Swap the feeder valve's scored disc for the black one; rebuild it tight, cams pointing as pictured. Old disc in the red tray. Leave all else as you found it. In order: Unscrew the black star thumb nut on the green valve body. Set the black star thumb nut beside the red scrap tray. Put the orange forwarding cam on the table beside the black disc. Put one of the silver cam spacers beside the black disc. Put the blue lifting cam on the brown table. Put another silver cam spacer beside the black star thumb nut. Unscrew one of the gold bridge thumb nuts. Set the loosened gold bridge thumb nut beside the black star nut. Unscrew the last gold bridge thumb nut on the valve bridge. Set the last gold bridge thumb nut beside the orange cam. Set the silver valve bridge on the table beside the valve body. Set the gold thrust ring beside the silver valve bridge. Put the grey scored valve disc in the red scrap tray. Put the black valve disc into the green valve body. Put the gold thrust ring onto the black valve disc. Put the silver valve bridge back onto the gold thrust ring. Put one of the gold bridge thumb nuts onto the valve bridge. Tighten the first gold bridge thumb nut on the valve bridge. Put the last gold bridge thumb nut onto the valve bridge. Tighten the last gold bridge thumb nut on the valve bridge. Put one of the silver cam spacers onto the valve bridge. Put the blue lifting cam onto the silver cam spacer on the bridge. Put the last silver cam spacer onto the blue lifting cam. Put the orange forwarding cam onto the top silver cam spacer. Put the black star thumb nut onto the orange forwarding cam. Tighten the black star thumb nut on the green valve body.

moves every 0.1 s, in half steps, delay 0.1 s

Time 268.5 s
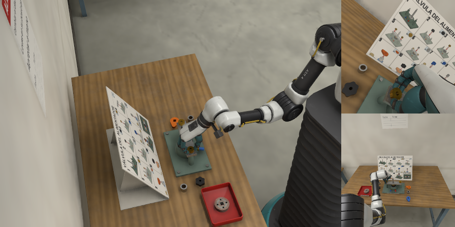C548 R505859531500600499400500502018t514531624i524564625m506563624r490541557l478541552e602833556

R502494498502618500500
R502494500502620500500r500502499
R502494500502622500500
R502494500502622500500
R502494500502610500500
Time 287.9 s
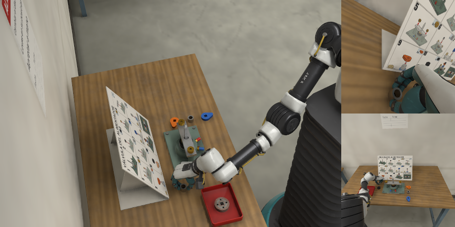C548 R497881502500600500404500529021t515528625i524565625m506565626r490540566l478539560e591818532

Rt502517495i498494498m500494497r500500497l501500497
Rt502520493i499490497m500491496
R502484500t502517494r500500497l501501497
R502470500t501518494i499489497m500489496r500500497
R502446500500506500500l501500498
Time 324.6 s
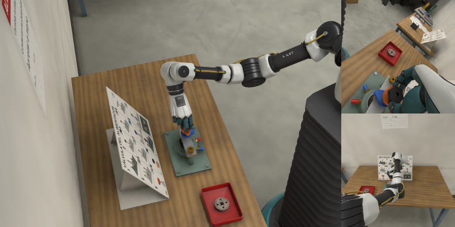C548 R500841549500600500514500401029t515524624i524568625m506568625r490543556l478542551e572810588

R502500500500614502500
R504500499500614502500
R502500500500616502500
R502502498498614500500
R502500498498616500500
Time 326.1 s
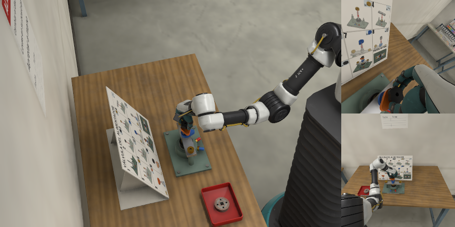C548 R500841550499600500461500592029t514523624i524568626m506568625r490543556l478542551e582819548

R504500499502522498500
hold
hold
R504498499t503520495i498489497m500491497
R502496498500494500500t501507499i499496499m500497499
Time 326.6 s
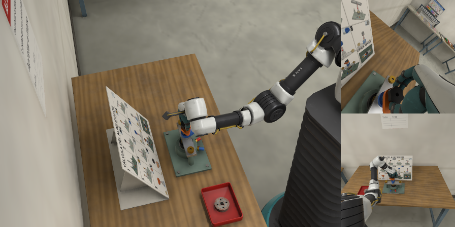C548 R500841550500600501476500597029t514523624i524568626m506568625r490543556l478542551e580817546

R502496498500468500500t500499500i500501500m500501500
R504496497500438500500t500497500i500503500m500503500
R504496499500412500500t500495500i500505500m500505500
R502498500500396500500t500491500i500510500m501510500r500498504l501498502
R502496500500388500500t501494500i500509499m501509499r500499504l500499503
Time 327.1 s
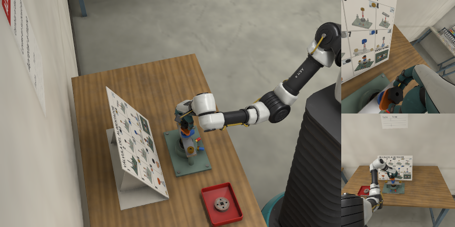C548 R500841549501600500429500570041t514518624i524574626m506574626r490542556l478542551e588825554

R502496500500386502500t501498500i500505500m501505500r500498507l501498506
R502496500498388502500i500500499m500501500l500499504
R504496499498386500500i500498500m500499500r500500504
R504494499500388500500r500500502l500500502
R504496497500386500500m500499500r500500502
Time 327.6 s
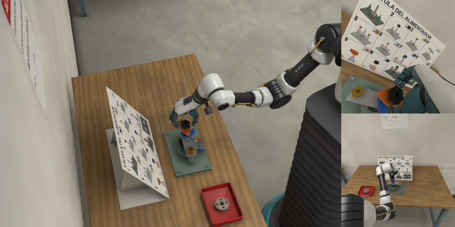C548 R500841550500600501402500480048t515515624i524578625m506579625r490541564l478540557e591828580

R502496498498386498500r500500502
R502496500498388498500r500500502l500500501
R500494500498388498500l500500501
R500496500498388498500
R500494500498386498500
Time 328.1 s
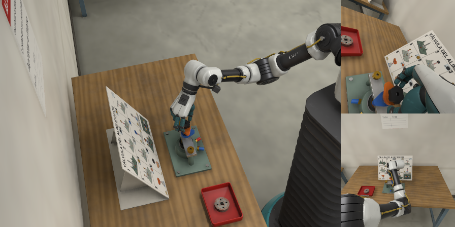C548 R501841549500600501463501407047t515515624i524578625m506578625r490541566l478540559e580815595

R502496500498390498500
R502496500500398498500
R504494497500416500500t500506500i500494500m500494500
R504492497500448500500t500512500i500488500m500488500
R504494499500478500500t500512500
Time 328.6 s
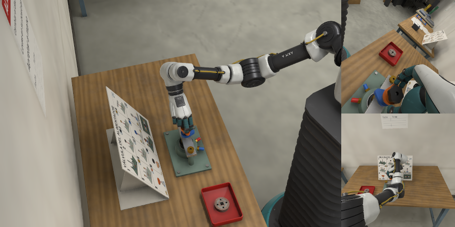C548 R500841549500600500537500407037t515520624i524572625m506573626r490541566l478540559e566804579

Rt501508499i500497500m500496499r500500499
R504496501500506500500t502519495i499493498m500494497r500500497l501500498
R504498501502532500500t503531489i498486495m499488494
R504496499502562500500t504532488i498484495m499486494r500500497l501501497
R504496499500590500500t505534487i497480494m499483493r500500497
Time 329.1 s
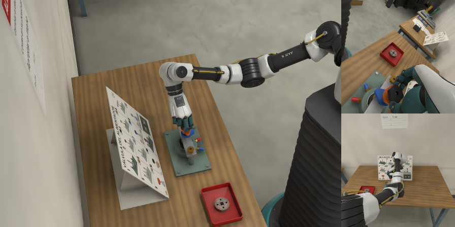C548 R500841550500600501520501402028t514526624i524570625m506568624r490541563l479540557e569807584

R504494499498606500500t505533487m500484494l500500498
R504494497498612502500r500500497l500500498
R504496497500612502500r500500497l500500498
R503496495500614502500t505531489i498481495l500501498
R503494495498614500500t505529489i498483495m500486495r500501497l500501498
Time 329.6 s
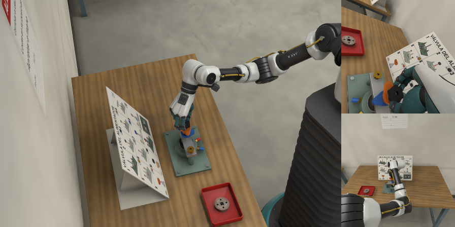C548 R500841550500600501433501426028t514526624i523569625m506568625r490540559l479541554e585819595

R501494496498616502500t505527490m500487495l500501498
R501496496500614502500t505525492i498485496m500488496l500501498
R501494496502614500500t505524493i498487497m500490497r499501499
R501494496502614500500t505524493r499501499
R501496496502616500500t505523493
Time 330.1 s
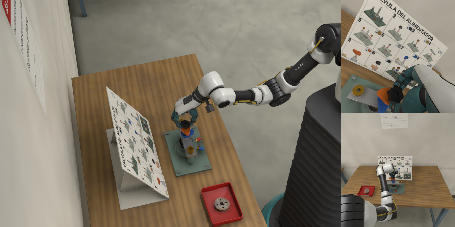C548 R501841550500600499401500516029t514524624i523569626m506568625r490542557l478542551e592829570

R501496496502614500500t505522494i499488497m500491497r500501499
R499496496502614500500
R499494496502612498500t505525492i499487496m499490496
R499494496502602498500
R500494498502586500500
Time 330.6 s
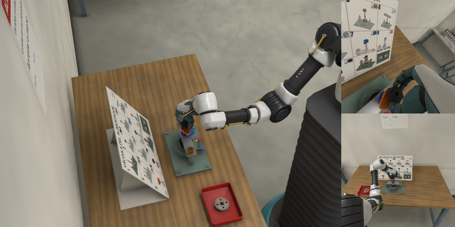C548 R501841550500600499455501590029t513524624i524568625m506567625r490543556l478542551e584821549

R500494498502552500500t507527491i498487496m500489496
Rt508529490i498486496
Rt508530490m500488496
hold
hold
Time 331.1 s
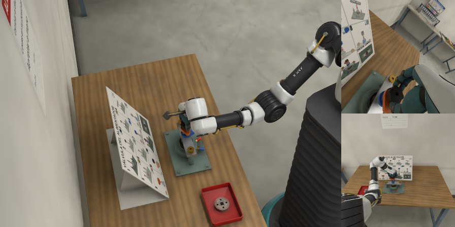C548 R501841550500600500477500597028t513524624i524568625m505567625r490543556l478542551e580817547

R500494498t504516496i499493498m500494498
R500494498502494500500t500501500i500500501m500500499
R500496498502468500500t500498500i500502500m500502500
R502496498500436498500t500496500i500504500m500504500
R502496498500408498500t501492499i500509499m500510500r500499502l500499501
R504496497500394500500t502492500i500509500m501510500r500497503l500500503
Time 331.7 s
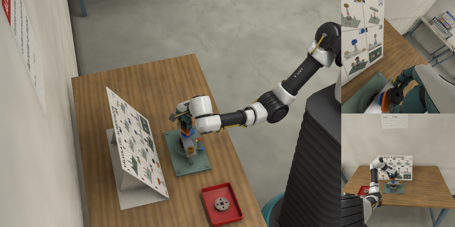C548 R500841549500600500443501582038t513519624i524573625m505572625r490542556l478542551e586823551

R504496499500388500500t502496500i500505500m501507500r500498506l500499504
R504496499500386500500m501502500r500499504l501497504
R504496499500384502500m500499500r500500503l501498505
R504496499500384502500t500501500i499500500r500500502
R504496499500386500500r500500502
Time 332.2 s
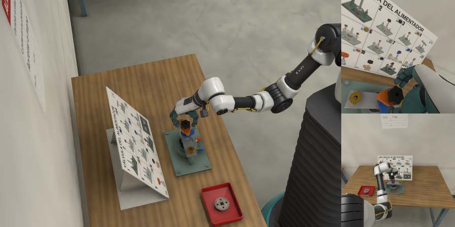C548 R500841550500600501400500498048t515515624i524578625m506578625r490540562l479539558e592829574

R502496498500384498500r500500502l500500502
R502498498500386498500r500500502
R502498500498386498500r500500502
R502496500498384498500r500500502
R500494500498384498500
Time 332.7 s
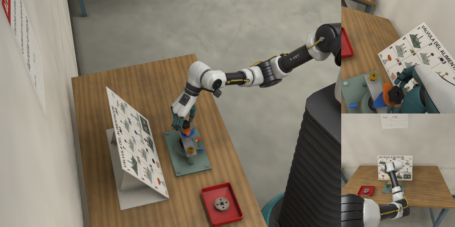C548 R501842550500600501447501415048t515515624i523578625m506578625r490540565l478539560e583817595

R500496500498386498500
R500496500500386498500
R502496498500398498500
R503494495500416498500t500506500i500494500m500495500
R506494497500448498500t500512500i500488500m500489500
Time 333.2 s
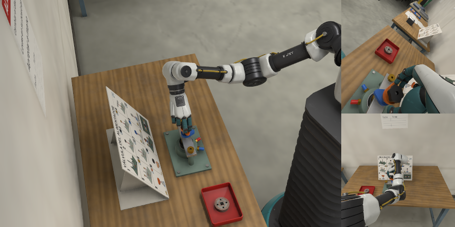C548 R500842549500600500533500406046t515516624i523577625m506577625r490540566l479539560e566805580

R506494499500478500500i500488500m500488500
Rt500504500i500498500m500498500
R504496501500506500500t502514496i499495498m500497498r500500498l500500498
R504498501500532500500t503527491i499488496m500491495r500500497l501500497
R504496499500562500500t504533488i498484495m500486494
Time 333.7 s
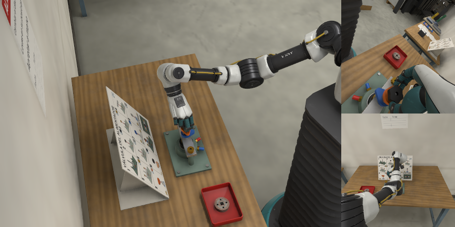C548 R500841549500600500535500406030t514525624i524570625m506569624r490540564l479539558e566805580

R504494499500590500500t504527491i498486496m500489496r500500497l501501497
R506494499500606500500t505530489i498482495m499485495r500500497
R506494497500612500500t506532488i498481495l500500498
R504494497498610502500r500500497l500500498
R503494495498614502500l500500498
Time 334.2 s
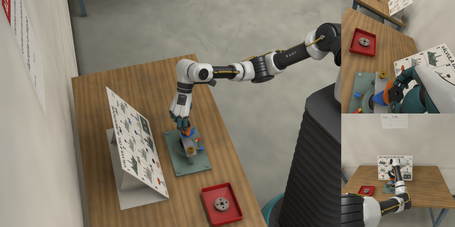C548 R500842550501600500452501412028t513526624i524569625m505568624r490540560l479540555e582816596

R503494495500616502500
R503494495500616502500t507531489i497483495m500487495r500501498l500501498
R501494496500616502500t507530489i498484495
R501494496500616500500t507529490m500488496r500501498l500501498
R501494496502618500500t507528491i498485496m500489496
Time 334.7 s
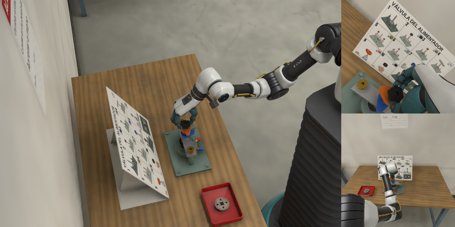C548 R501842550500600499400500492028t513525624i524569625m506568624r490541557l478541552e592828577

R501494496502616500500r499501499l500501499
R501494496502616502500t506527491
R499494496502616502500r499501499
R499494496502616500500
R500494498502606500500
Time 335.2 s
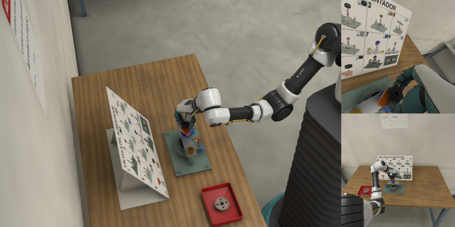C548 R501842550500600499438501579029t514525624i523569625m506568625r490542556l478542551e587824552

R500494498502590500500
R500494498502556500500
hold
hold
hold
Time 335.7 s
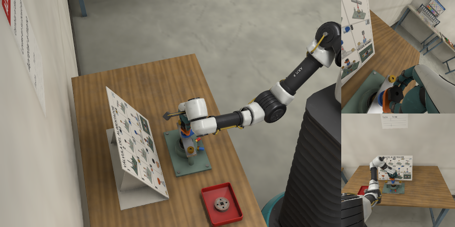C548 R501842549500600500476500597029t514525624i523569625m505568625r490542556l478542551e580817546

Rt504515496i499492498m500494498r500501500
R500494498500494500500t500501500i500499500m500499500r500500499
R500494498500468500500t500498500i500502500m500502500r500499500
R500496498500438500500t500497500i500504500m500504500r500499500
R500496498500410500500t501491500i500509500m500510500r500499502l500499501
R502496500500394500500t501491500m501510500r500499506l500498504
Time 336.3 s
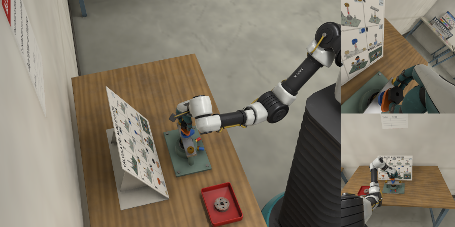C548 R500842549501600500443501582038t514520624i523574626m505573625r490541556l478542551e586822551

R504496501500386502500t501494500i500504500m501506500r500500505l501497504
R504496499500386502500t501499500m501501500r500500503l501499505
R504496499500384502500r500500502
R504496497500384500500r500500502l500500503
R504496497500386500500t500501500r500500502
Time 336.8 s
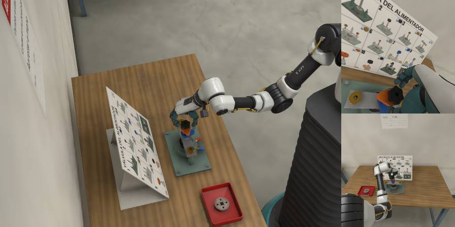C548 R500842550500600501400500498048t515515624i523578626m506578625r490540562l478540557e592829574

R502496498500388500500r500500502l500500502
R502496500498386498500r500500502
R502496500498386498500r500500502l501500501
R502494500498388498500r500500502
R502496500498390498500
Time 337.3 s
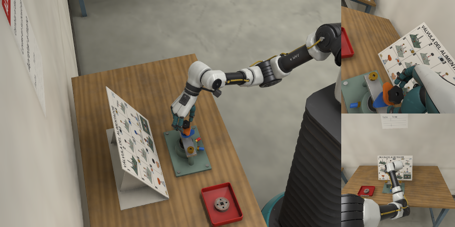C548 R501842549500600501446501416048t515515624i523578626m506578625r490540565l479539559e583818595

R500496500498390498500
R500496500498386498500
R502494498500396498500
R504494497500408500500t500504500i500496500m500497500
R504494497500442500500t500512500i500488500m500489500
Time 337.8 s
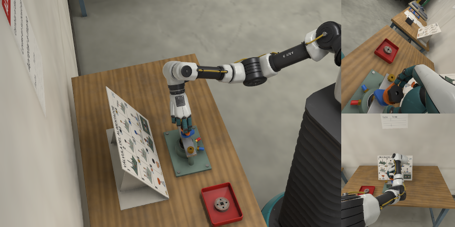C548 R500842549500600500533500406046t515516624i523577626m506578625r490540566l479539559e567805581

R506494499500474500500t500512500i500488500m500489500
Rt500502500i500498500m500499500
R504496501502502500500t501512497i499494498m500497498r500500498l500500499
R502498502502526500500t503526492i499488496m499491496r500500497l500500497
R502498500500556500500t504533487i498482494m499485494
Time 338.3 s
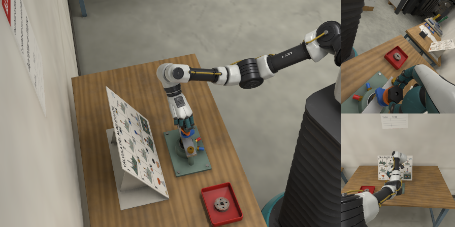C548 R500842549500600500538500408030t514525624i523570625m506570624r490540564l479539558e565804579

R504496499500586500500t504531488i498483495r500500497
R506496499500604500500t505532488i498480494m500485495r500500497l501501498
R506494497498610500500i498480494l501501498
R504494497498610502500r500500497l501501498
R503496495500612502500t507532488l500500498
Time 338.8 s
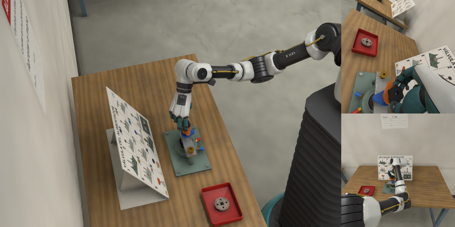C548 R500842550501600500456500410028t512526624i525569625m506569624r490540560l479540555e581816596

R503496495500614502500t507531489i497482495m499486495r500501497l500500498
R503494495500614502500
R501494496500614502500t508529490i497483495m500488496r500501498l500501498
R501496496500612500500t508528490i497484495r500501498
R501496496500614500500t507527491m500489496
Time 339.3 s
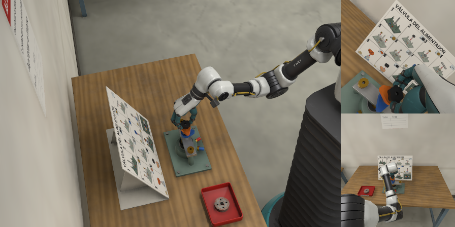C548 R501842550500600499401500486028t513525624i524569625m506568624r490541557l478541552e592828579

R501494496502616500500t507526492i498485496r500501499l500501499
R499494496502618500500m500490497r499501499
R499496496502618500500
R499496496502618500500t506526492m500491497
R499494496504608499500
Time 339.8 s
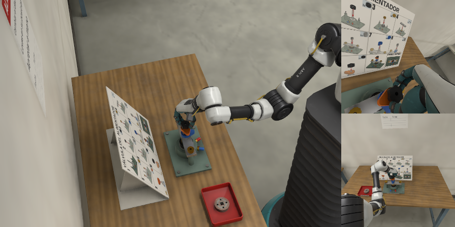C548 R501842550500600499435501576029t514524624i524569625m506568625r490542556l478542551e588824553

R499494496502594500500
R500494498502566500500
R500494498502532500500t507527491r500501500
hold
hold
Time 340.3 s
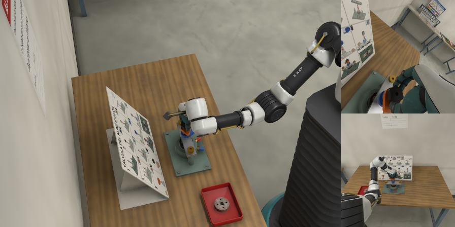C548 R501842549500600500477500597029t513525624i524569625m506568625r490543556l478542551e581817547

Rt508527491
Rt504513497i499493498m500495498
R500496498500494498500t500499500i500501500m500501500
R500496498500468498500t500498500i500502500m500502500
R500496498500438500500t500496500i500504500m500504500
R502496498502410500500t501492500i500509500m500510500r500498502l500499502
R504496499502394500500t502492500i500507500m500510500r500499503l500499503
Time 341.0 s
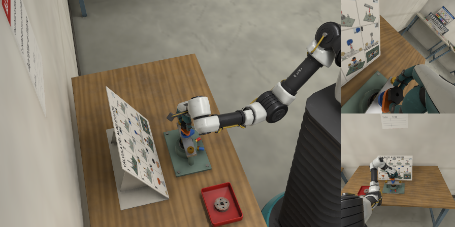C548 R500842549500600499451500587036t513521624i524572625m506571625r490543556l478542551e586823551

R504496499500386500500t502495500m500505501r500498507l501498506
R504496499500384500500t501499500r500500505l500499503
R504496499500386500500r500499503l501498504
R504496499500384500500t500501500r500500502l501499503
R502496498498386500500r500500502l501499503
